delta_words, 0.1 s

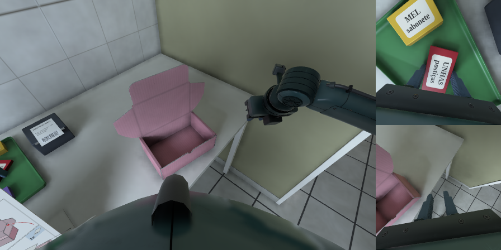R 208 390 370, -1 88 47, 100 -2 6, 26. L -668 560 260, -1 99 10, 100 0 8, 59. Base. Head -4 49. Camera 1397, 0 76 65, 100 0 0

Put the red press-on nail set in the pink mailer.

R left 1 tipaway 0 L up 9 near 1 tipaway 0 close 10 B500500500 E500499
